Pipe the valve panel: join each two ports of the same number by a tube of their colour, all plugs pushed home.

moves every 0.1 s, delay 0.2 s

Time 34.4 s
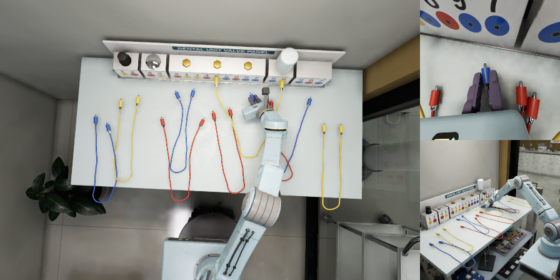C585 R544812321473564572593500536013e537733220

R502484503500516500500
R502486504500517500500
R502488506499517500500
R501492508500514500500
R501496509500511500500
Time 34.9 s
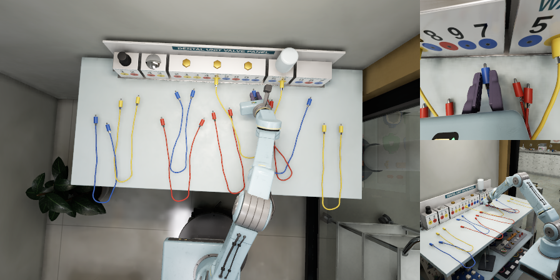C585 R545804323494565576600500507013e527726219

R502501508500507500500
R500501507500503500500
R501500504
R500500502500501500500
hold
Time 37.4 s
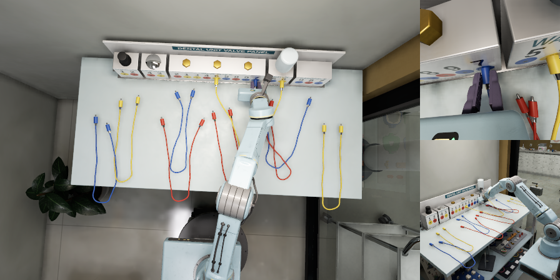C585 R546803332503565576600500496013e518732226

R500501499
hold
hold
R500501499500500500512
hold
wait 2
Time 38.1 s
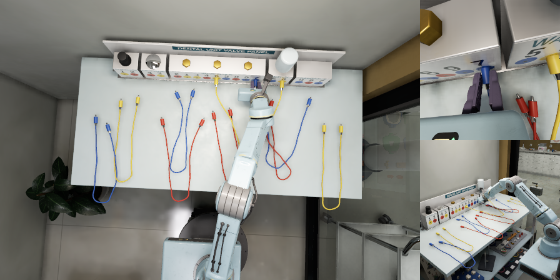C585 R546803332504565576600500496014e518732226

hold
hold
R500497499
R501494497
R503487494500501500500
R506482490
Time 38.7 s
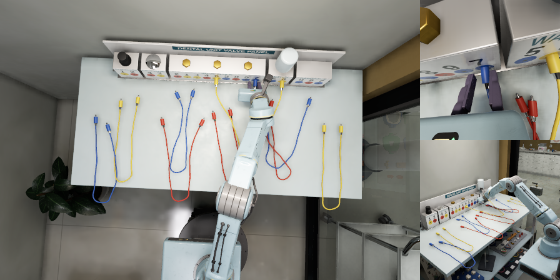C585 R546803332504565576600500496026e517731225

R513482487500503500500
R524485484500504500500
R536491483500505500500
R544496482500506500500
R548500483500506500500
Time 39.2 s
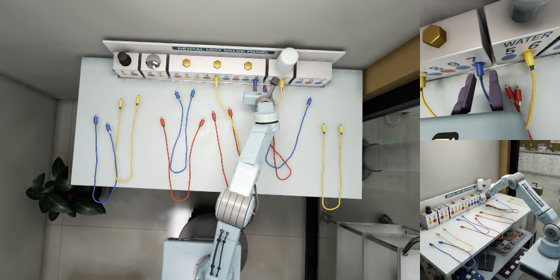C585 R552795326507565576600500492026e518725221

R549500483500506500500
R550500483500506500500
R549500483500506500500
R547502484501506500500
R543506485501505500500
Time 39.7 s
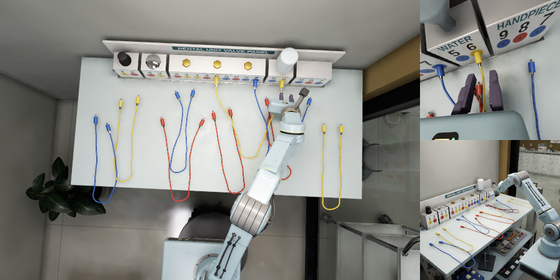C585 R578794317515565574598500480026e529725217

R537512488500505500500
R527516491500504500500
R517518494500503500500
R511515496500502500500
R504510499500501500500
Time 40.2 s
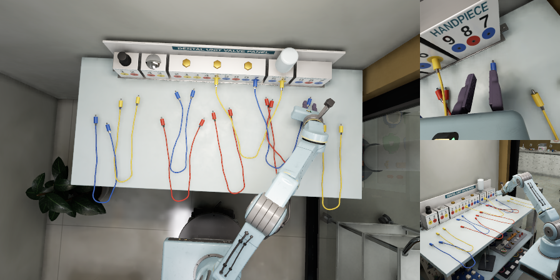C585 R599799310522565573596500471026e540729216

hold
hold
R500500500
hold
hold
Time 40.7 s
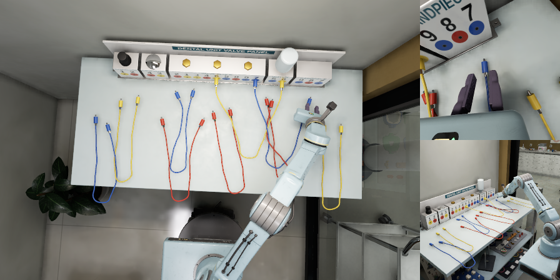C585 R602803308523565573595500469026e543731216

R499503503500501500500
R500508507
R501514512500501500500
R502518514
R501518512500501499500
R501515507
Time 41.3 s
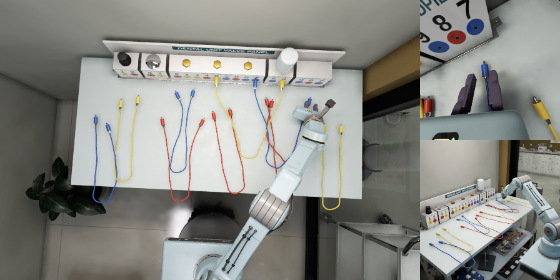C585 R603809313524565572595500468026e543738220

R500510504
R500506502
R499503501
R499501500
R499500500
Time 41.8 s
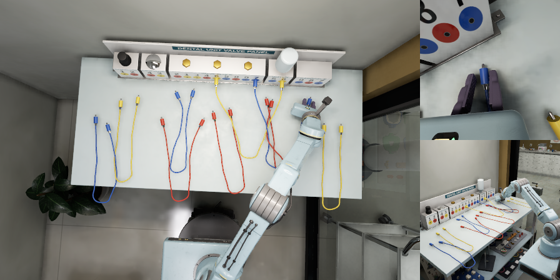C585 R603814315525564572594499467026e544742222

hold
R500500500500500500475
hold
hold
hold
hold
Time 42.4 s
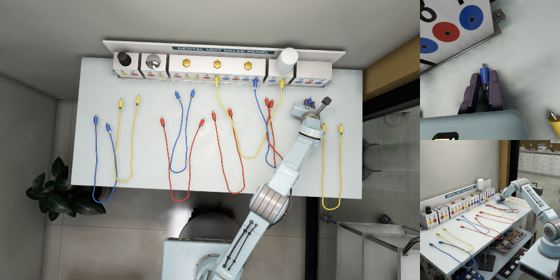C585 R602814315525564572594499467014e544742222

hold
hold
hold
R500497500
R501493501500498499500
R503486502500495497500
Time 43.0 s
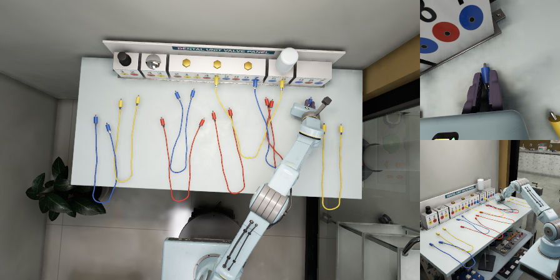C585 R602814315525564572594499467013e544742222

R506481503499492494500
R508479506499489492500
R510481509499487491500
R509488511499488491500
R507494513499490492500
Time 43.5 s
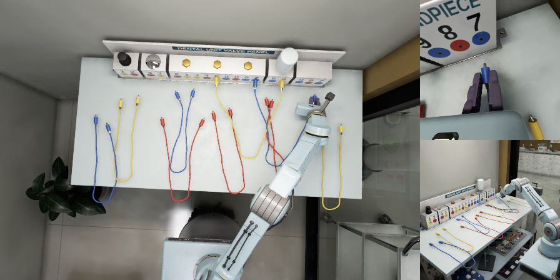C585 R606804318520563575598488483013e546742222

R503498513499493495500
R501501510499497498500
R500501507500499499500
hold
hold
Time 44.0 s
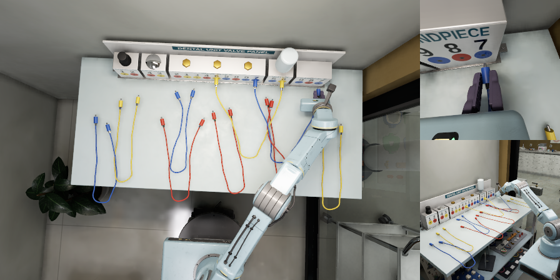C585 R608803323517563576598480494013e548749224

R500500500
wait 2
R500500502
R500500504
R500500505500499499500
R500500506
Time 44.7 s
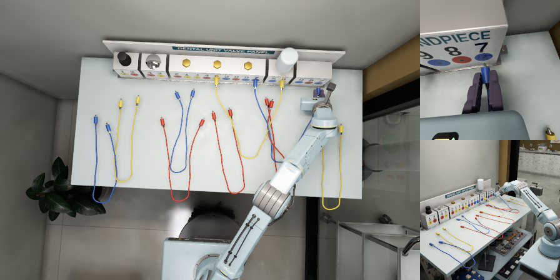C585 R608803324517562576598480494013e548750224

R501500506
R500501506
R500500505
R499499505501500500500
R499500507
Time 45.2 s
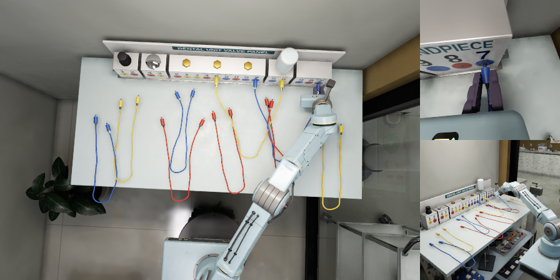C585 R608803327517563576598479495013e549755226

R498500508
R498500510
R498501511
R497501511502500500500
R497501512
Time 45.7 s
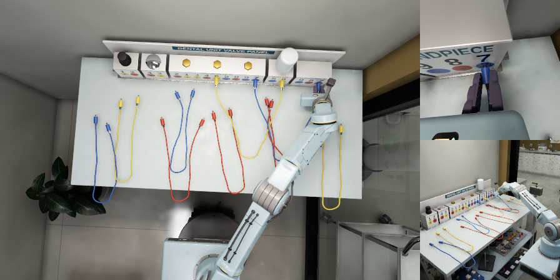C585 R608803328517563576598479495013e549757227

hold
R498501511
R498501509
R499501506
R500500503501500500500
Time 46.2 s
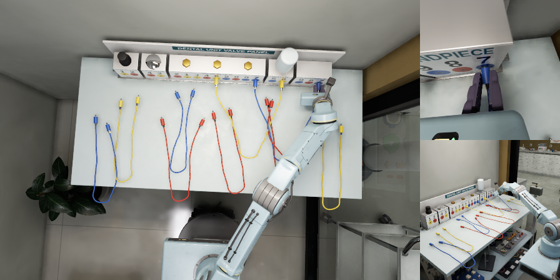C585 R608803329517562576598479495013e549758227

R501500501500500500500
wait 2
R500500502
R500500503
R499501505501500500500
R498501507
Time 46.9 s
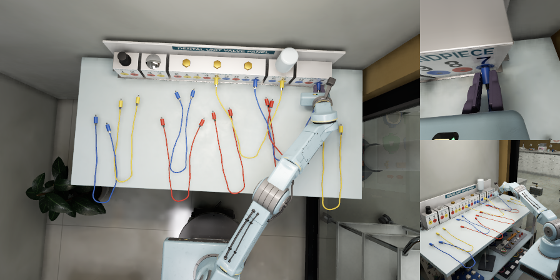C585 R608803329517562576598479495013e549757227

R498501509502500500500
R497501510
R497501511
R497501512
hold
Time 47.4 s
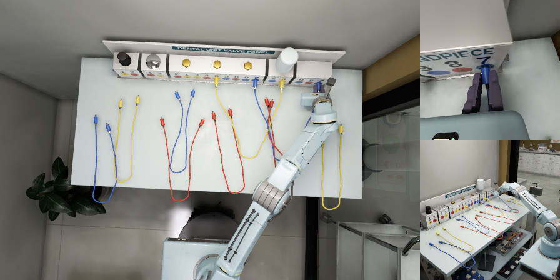C585 R608803329517562576598479495013e549759227

hold
R497501508
R498501505
R500500502501500500500
R501500499500500500500
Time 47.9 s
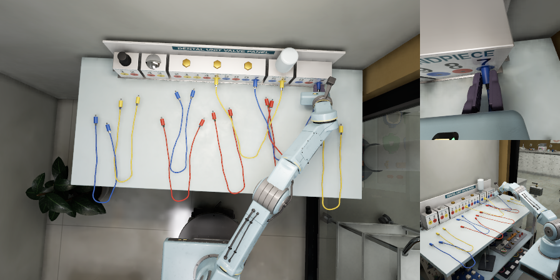C585 R608803329517562576598479495013e549759227

hold
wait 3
R501500498
hold
hold
R500500500
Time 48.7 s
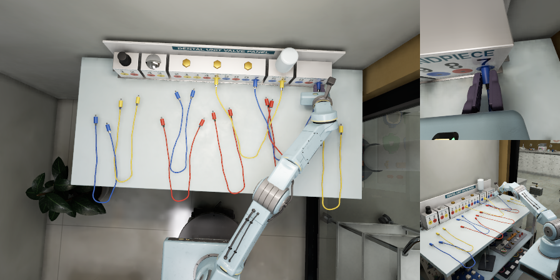C585 R608803329517562577598479495013e549758227

hold
hold
hold
R500500499500500500512
hold
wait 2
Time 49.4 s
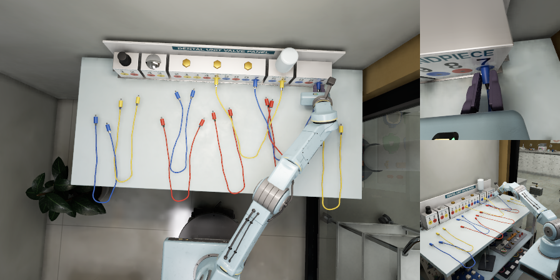C585 R608803329517562577598479495019e549758227

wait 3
R501497499
R501494497
R500487493500501501500
R498482490
R489481486500502502500
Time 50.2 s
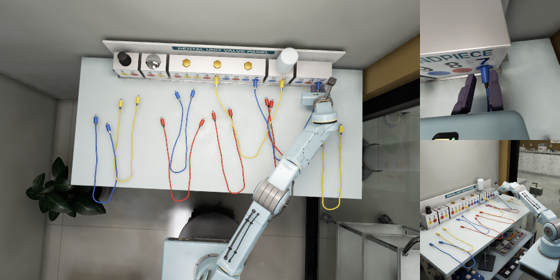C585 R608802329517562577598479495026e549756226

R479484483500503504500
R466490481500504505500
R457497479500504505500
R452500479500505506500
R450501479500505506500
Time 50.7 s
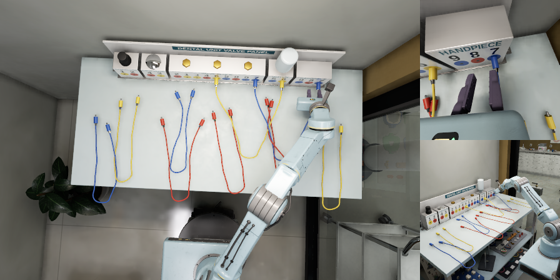C585 R599793321517563576598484490026e541737221

R452503480500505506500
R456507481500504506500
R465511485500504505500e488485491
R473516488500503504500e480494501
R480517493501502503500
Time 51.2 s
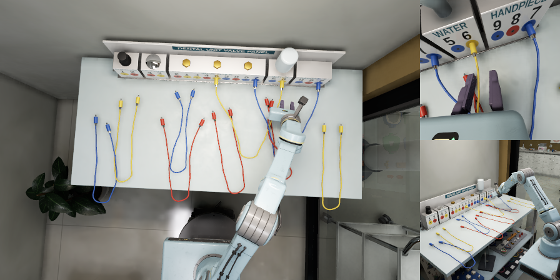C585 R574794310517564575598495482026e532718210

R489516495501502502500
R496511497
R498506499
R499503500
hold
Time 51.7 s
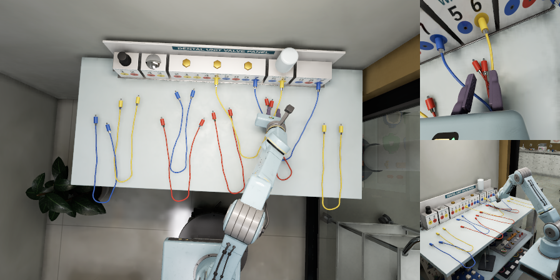C585 R564802305517564575597500478026e522717213

hold
hold
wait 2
R499499501
R499499502
hold
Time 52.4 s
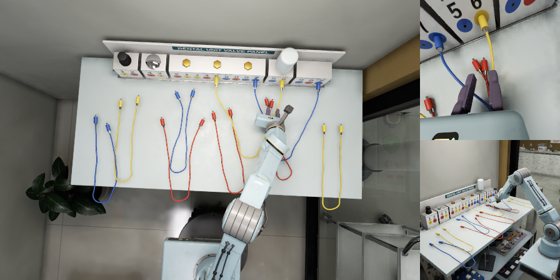C585 R564803305517564575597500478026e522718213

hold
R501501508500500500487
R501502516
R501503522499499501500
R500502525
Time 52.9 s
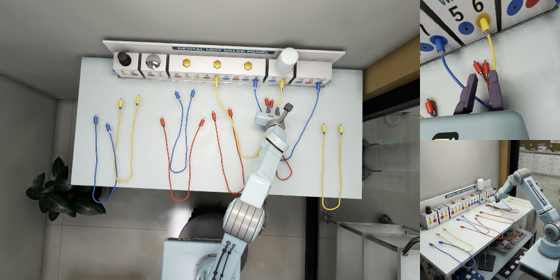C585 R564803308517564575597500478018e523719214

R503504525500499500500e511517511
R501509521e499518515
R499514514e499516513
R501518507e502514510
R501518503e500512508
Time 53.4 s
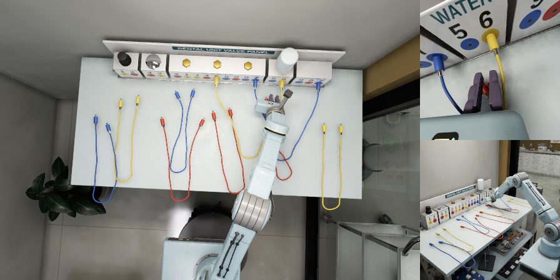C585 R565807320516565574598500479013e529727219

R500513502e497509506
R500508500501500500514e497505504
R501503498e498501502
R501501497
R501501496
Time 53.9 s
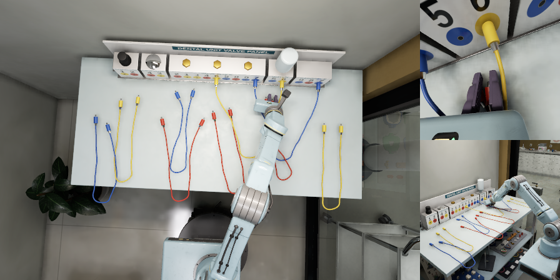C585 R565814321516564575598501479023e529732223

R500501495499500500493
R499501493
R498501491
R497501489
R498501488
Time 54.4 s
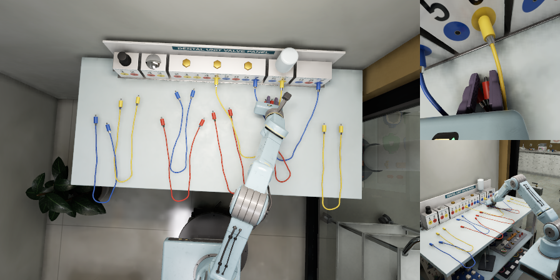C585 R565814319516565575598501479020e528731222

R499501489500500499500
R499501492
hold
hold
hold
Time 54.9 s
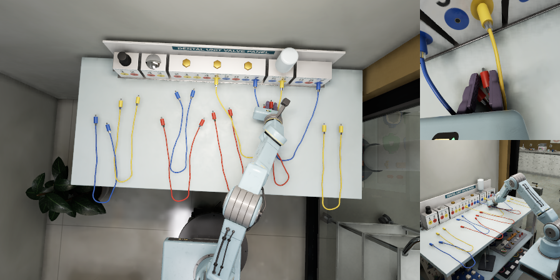C585 R564813314516564575598500479020e523728222

R499502498
R499502496
R499502495
R499502495
hold
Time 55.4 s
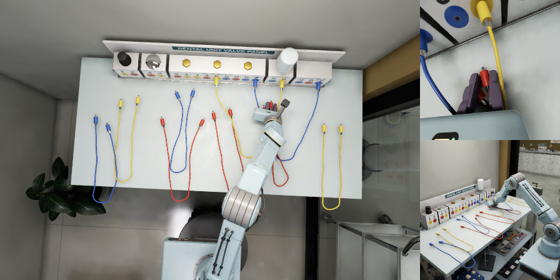C585 R564813313516564575598500479020e522727222

hold
hold
R500502500500499500481
hold
hold
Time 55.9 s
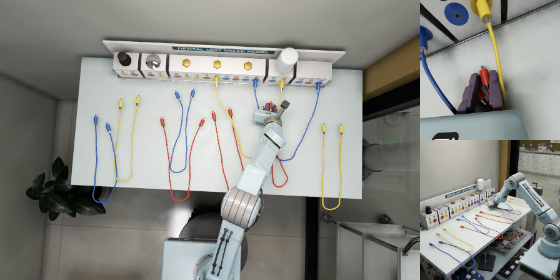C585 R563813312516564575598500479019e521727221

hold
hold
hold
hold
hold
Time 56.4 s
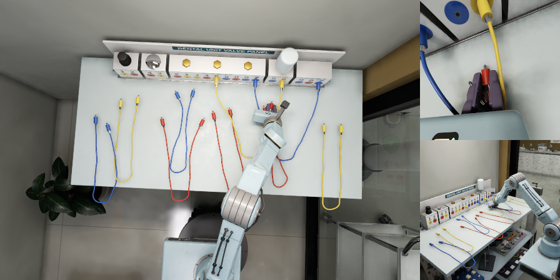C585 R563814312515564575598501480014e522727221

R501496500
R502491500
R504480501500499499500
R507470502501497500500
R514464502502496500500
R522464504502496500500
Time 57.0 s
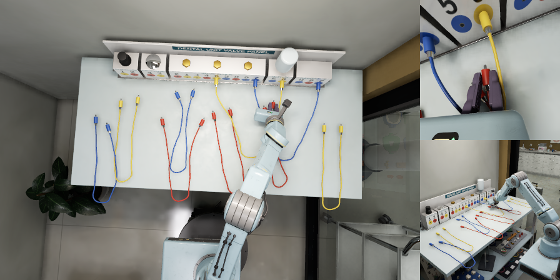C585 R565806312514564576598500482014e526723217

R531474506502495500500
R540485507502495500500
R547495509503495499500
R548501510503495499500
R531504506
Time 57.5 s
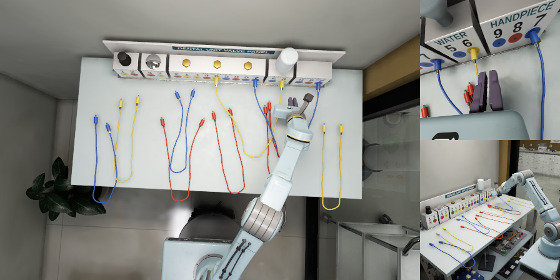C585 R581794315509561579599500489000e536723213

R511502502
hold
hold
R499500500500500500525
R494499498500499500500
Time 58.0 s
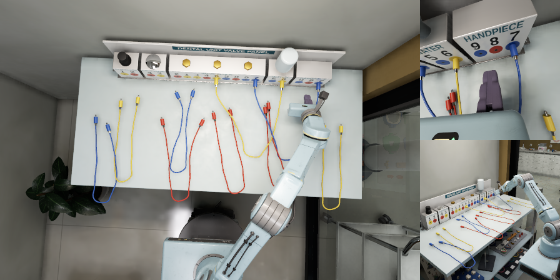C585 R592795317506559580600500493000e544731216

R487500494499498500500
R476500489498497500500
R465499485498495500500
R458501483498494500500
R458505482497494500500
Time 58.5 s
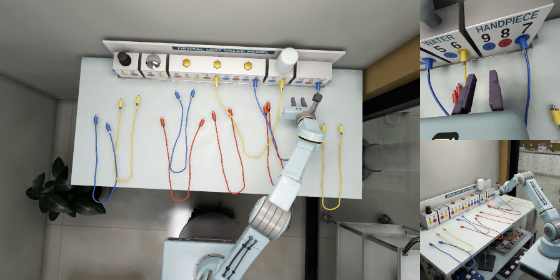C585 R584794314503561579600500496025e542727214

R465511485497494500500
R472516489498495500500
R483518493499496500500
R490516496499497500500
R496510498
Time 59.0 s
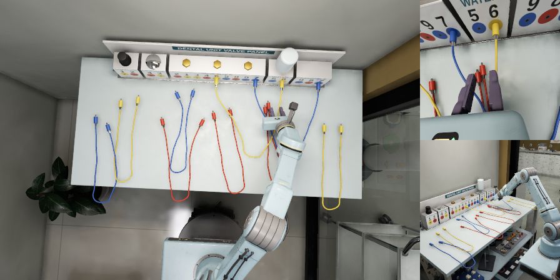C585 R565799306495564577600500507025e537718208

R499504499
hold
hold
hold
R498503508500500501495
R496506516
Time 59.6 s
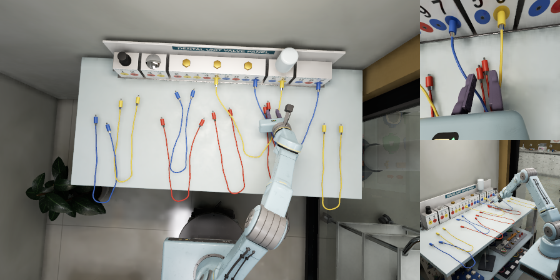C585 R563803305494564576600500509025e538719209

R495510523500499500500
R495512526
R496516521
R497518512
R500515502500500500500
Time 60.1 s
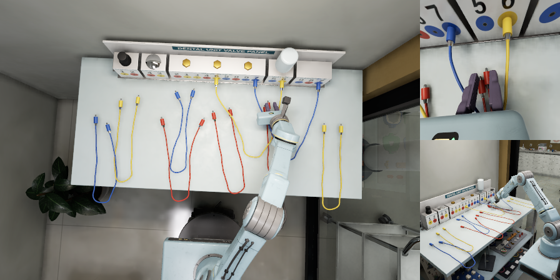C585 R562807314493564576600500510020e537726215

R500511496
R500506492
R501502489
R501501489
R501501492
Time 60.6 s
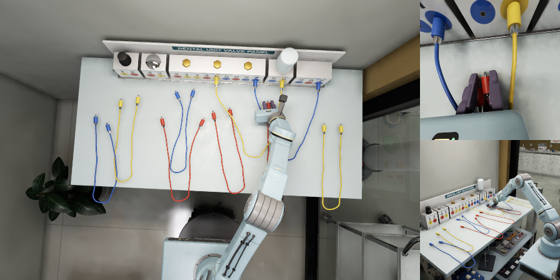C585 R561814315492564576600500510020e538730218

R501501495
hold
hold
R500501500
hold
